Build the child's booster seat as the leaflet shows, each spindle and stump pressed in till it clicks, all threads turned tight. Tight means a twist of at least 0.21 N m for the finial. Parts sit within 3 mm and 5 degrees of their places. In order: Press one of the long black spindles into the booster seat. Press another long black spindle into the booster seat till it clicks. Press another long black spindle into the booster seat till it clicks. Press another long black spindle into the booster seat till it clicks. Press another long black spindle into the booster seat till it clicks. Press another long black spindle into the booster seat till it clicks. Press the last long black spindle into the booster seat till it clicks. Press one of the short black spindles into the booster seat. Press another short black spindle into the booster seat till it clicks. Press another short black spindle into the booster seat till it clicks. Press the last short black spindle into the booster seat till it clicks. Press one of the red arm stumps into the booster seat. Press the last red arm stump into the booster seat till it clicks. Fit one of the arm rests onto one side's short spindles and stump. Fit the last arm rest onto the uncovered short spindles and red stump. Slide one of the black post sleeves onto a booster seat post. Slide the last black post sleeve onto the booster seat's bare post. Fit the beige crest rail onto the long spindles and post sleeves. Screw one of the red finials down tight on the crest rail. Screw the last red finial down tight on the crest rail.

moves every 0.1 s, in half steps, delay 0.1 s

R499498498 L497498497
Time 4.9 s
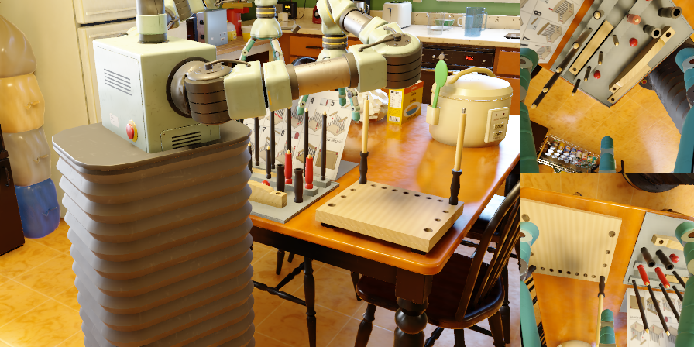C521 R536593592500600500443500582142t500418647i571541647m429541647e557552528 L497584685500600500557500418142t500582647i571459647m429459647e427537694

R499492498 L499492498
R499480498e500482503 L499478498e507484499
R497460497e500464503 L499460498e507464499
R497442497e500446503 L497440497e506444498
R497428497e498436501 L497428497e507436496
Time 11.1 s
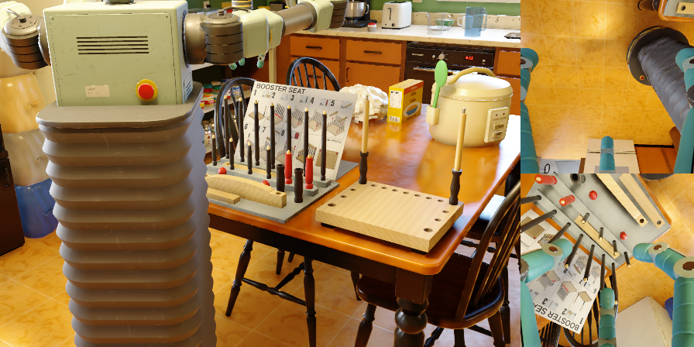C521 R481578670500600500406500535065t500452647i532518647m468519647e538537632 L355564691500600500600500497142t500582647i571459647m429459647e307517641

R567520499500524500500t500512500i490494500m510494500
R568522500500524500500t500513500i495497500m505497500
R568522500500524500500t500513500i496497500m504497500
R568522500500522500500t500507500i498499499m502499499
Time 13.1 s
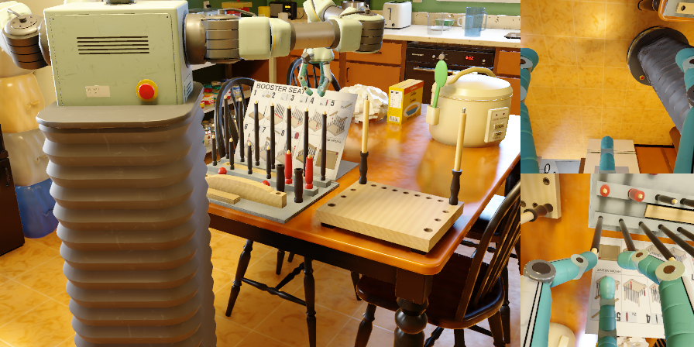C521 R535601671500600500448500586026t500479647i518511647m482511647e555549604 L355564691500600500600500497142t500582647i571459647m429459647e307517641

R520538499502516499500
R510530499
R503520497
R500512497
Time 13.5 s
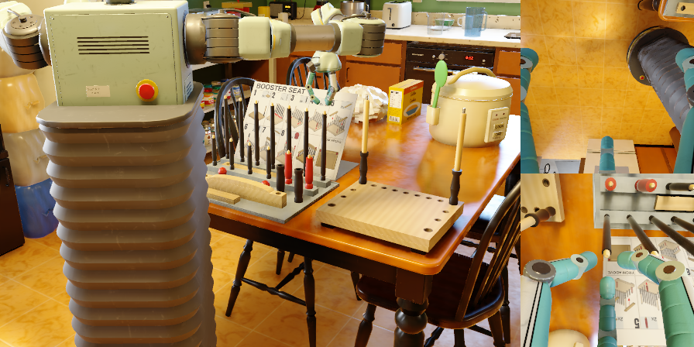C521 R540608672500600500456500590026t500479647i518511647m482511647e556551602 L355564691500600500600500497142t500582647i571459647m429459647e307517641

R497504497
hold
hold
hold
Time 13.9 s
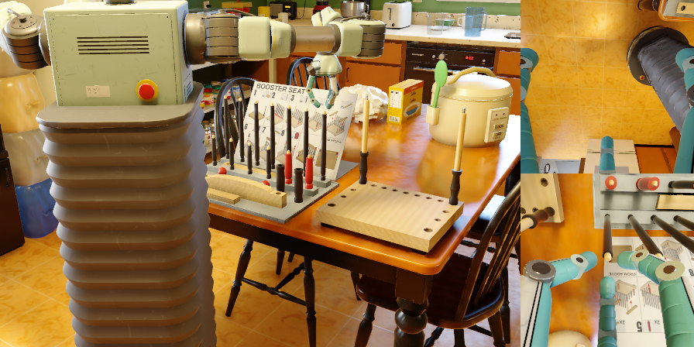C521 R540610672500600500457500590026t500479647i518511647m482511647e556552602 L355564691500600500600500497142t500582647i571459647m429459647e307517641

hold
R497496497
R496494495
R496492495
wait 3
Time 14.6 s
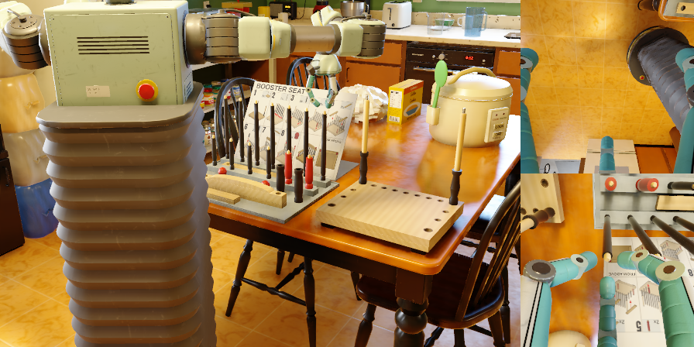C521 R540609671500600500457500590026t500479647i518511647m482511647e556552602 L355564691500600500600500497142t500582647i571459647m429459647e307517641

R497516500
R498536501
R498552501
R499552498t500504500i496497500m504497500
R497540497t500510500i495497500
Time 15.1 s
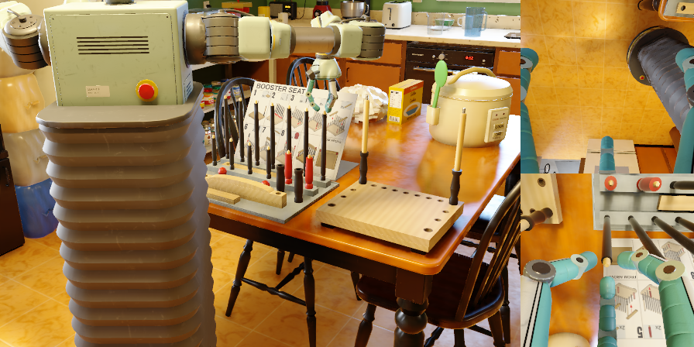C521 R540615672500600500457500590026t500479647i518511647m482511647e556554602 L355564691500600500600500497142t500582647i571459647m429459647e307517641

R497526497t500505500m505497500
R497510497500500500500t500505500i495497500m505497500
Rt500501499i498499499m502499499
Rt500510495i488493493m512493493
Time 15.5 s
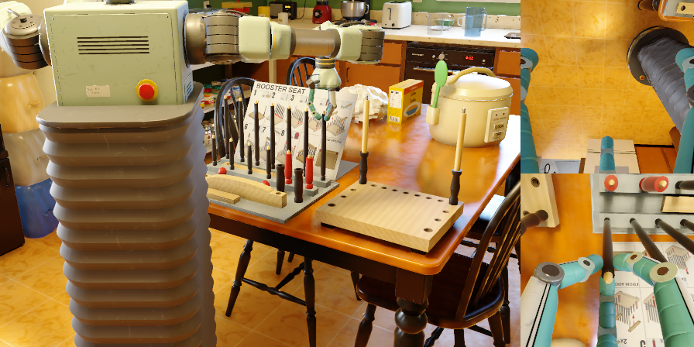C521 R540620672500600500457500590012t500487647i513507647m487507647e555556602 L355564691500600500600500497142t500582647i571459647m429459647e307517641

R499494498t500518490i479488485m521488485
R499474498t500520489i476486482m524486482
R500450497t500519489i475486482m524486482
R510416494500504500500m524486482
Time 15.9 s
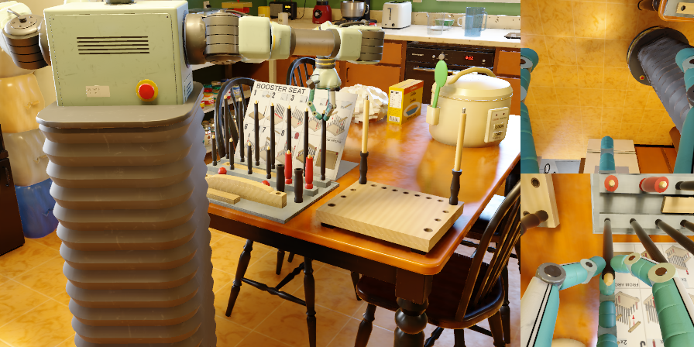C521 R540619672500600500457500590008t500489645i511506645m489506645e555555603 L355564691500600500600500497142t500582647i571459647m429459647e307517641

R527396485500508500500
R561398473500510500500
R595418457500512500500
R624450445500512500500
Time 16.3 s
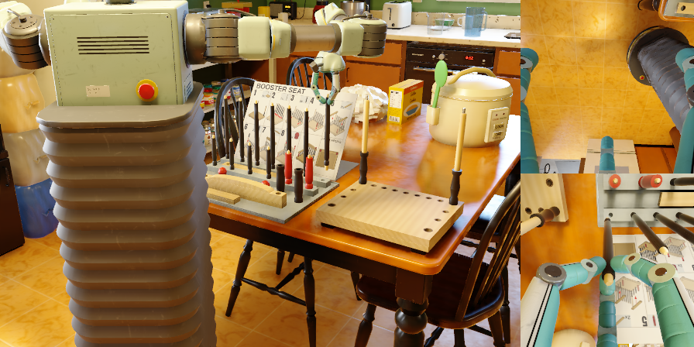C521 R544605670500600500460500591008t500490645i511506645m489506645e557550600 L355564691500600500600500497142t500582647i571459647m429459647e307517641

R637476437500512500500
R641492425499512498500
R639500417499512498500
R634502411499512498500
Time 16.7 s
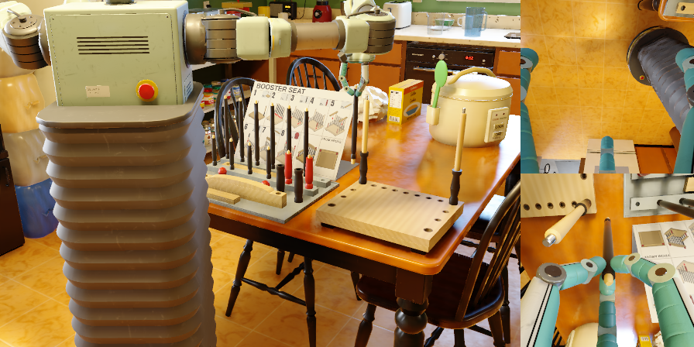C521 R566599661499600500466500594008t500490645i511506645m489506645e559547590 L356564691500600500600500497142t500582647i571459647m429459647e307517641

R630502406502514499500
R628500403502514499500
R628500400500514497500
R628500400499512498500i476487483m524487483
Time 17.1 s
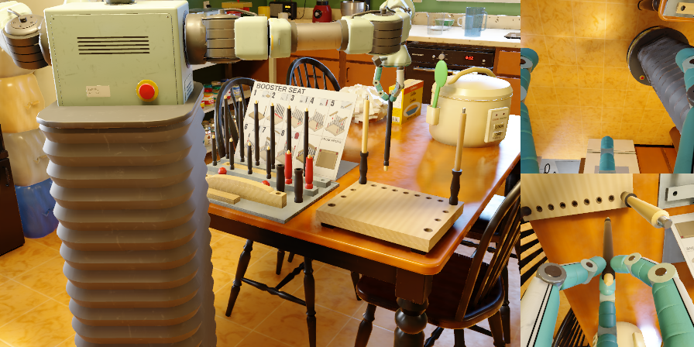C521 R588600646499600500473500596008t500490645i511506645m489506645e561546581 L356564691500600500600500497142t500582647i571459647m429459647e307517641

R624502398499512498500
R608502401500510500500
R585502402500510497500
R552506401500510497500
